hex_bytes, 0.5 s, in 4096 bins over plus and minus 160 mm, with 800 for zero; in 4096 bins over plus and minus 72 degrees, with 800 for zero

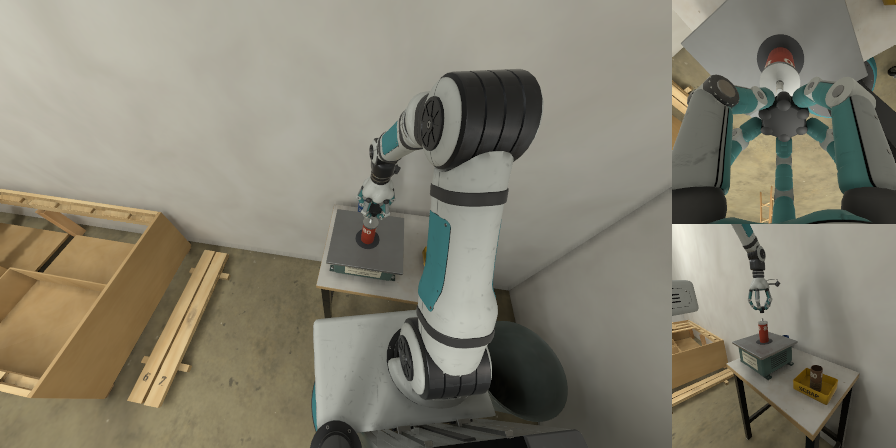R 135 706 551, 1 100 -1, -10 -1 -99, 42, tips 0 -28 145, 27 -9 145, 18 24 145, -17 24 145, -28 -10 146. Base. Camera 1061, 0 82 57, 100 0 0

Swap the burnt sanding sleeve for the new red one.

7C87C89358087F57ECD35800800800800800800800800800800800800800800800800800800
